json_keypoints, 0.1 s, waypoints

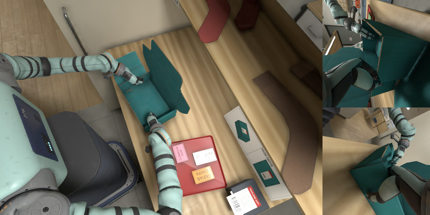R 436 -57 33, 37 10 -92, 0 99 10, 34, tips 13 20 104, 18 67 105, 4 67 105. L 483 173 63, 65 7 -75, -17 98 -6, 0, tips 10 -34 104, 18 -42 105, 5 -43 105. Base. Camera 281 -315 912, 23 33 -92, 85 -53 2
{"right": {"points": [391.5, -68.5, 143.5, 436.3, -83.8, 30.0, 436.5, -30.2, 35.7], "thumb": [13.2, 20.4, 104.0], "index": [17.6, 66.6, 105.2], "middle": [3.6, 67.2, 105.3]}, "left": {"points": [404.7, 164.3, 153.2, 481.6, 182.4, 62.4, 485.0, 162.7, 63.5], "thumb": [10.2, -33.6, 103.5], "index": [18.0, -42.1, 105.1], "middle": [5.4, -43.1, 104.9]}, "base": [0.0, 0.0, 0.000]}

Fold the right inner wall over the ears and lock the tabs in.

{"right": {"points": [392.5, -70.0, 140.4, 438.5, -80.7, 28.3, 438.2, -40.2, 31.6], "thumb": [13.2, 28.5, 101.9], "index": [17.6, 58.0, 104.2], "middle": [3.6, 62.1, 104.2]}, "left": {"points": [404.9, 165.7, 151.1, 482.3, 183.1, 60.5, 485.5, 163.4, 61.7], "thumb": [17.9, -67.6, 82.6], "index": [14.8, -17.4, 90.3], "middle": [4.2, -30.3, 97.9]}, "base": [0.0, -0.2, -0.001]}
